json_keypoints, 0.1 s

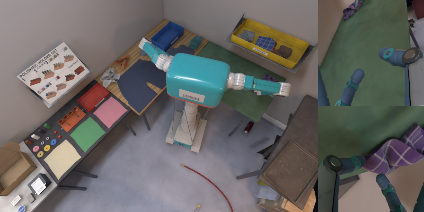R 356 -623 843, 61 -40 -69, 57 -38 73, 24, tips 0 -19 123, 96 0 109, 0 19 123, -92 0 112. L 294 101 982, 5 -95 -32, -99 -10 13, 32, tips 0 23 123, 95 0 109, 0 -23 124, -95 0 110. Base. Camera -792 -85 2350, 40 22 -89, 35 -93 -8
{"right": {"points": [283.2, -575.6, 925.2, 343.6, -614.8, 826.7, 368.9, -631.8, 859.0], "thumb": [0.0, -18.9, 123.1], "index": [95.8, 0.0, 108.7], "middle": [0.0, 19.0, 123.0], "ring": [-91.9, 0.0, 112.3]}, "left": {"points": [287.0, 214.8, 1020.8, 268.0, 98.7, 985.5, 319.1, 103.9, 979.0], "thumb": [0.0, 22.7, 123.1], "index": [95.3, 0.0, 109.4], "middle": [0.0, -22.5, 123.6], "ring": [-94.9, 0.0, 109.8]}, "base": [0.0, 0.0, 0.000]}

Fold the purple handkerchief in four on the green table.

{"right": {"points": [284.4, -577.7, 922.0, 344.0, -616.3, 822.3, 371.0, -634.5, 856.9], "thumb": [0.0, -20.4, 123.1], "index": [95.8, 0.0, 107.9], "middle": [0.0, 20.6, 122.9], "ring": [-95.5, 0.0, 108.8]}, "left": {"points": [287.3, 214.8, 1020.8, 268.2, 98.8, 985.5, 319.4, 104.0, 978.9], "thumb": [0.0, 22.8, 123.1], "index": [96.6, 0.0, 108.6], "middle": [0.0, -22.6, 123.6], "ring": [-96.1, 0.0, 108.8]}}
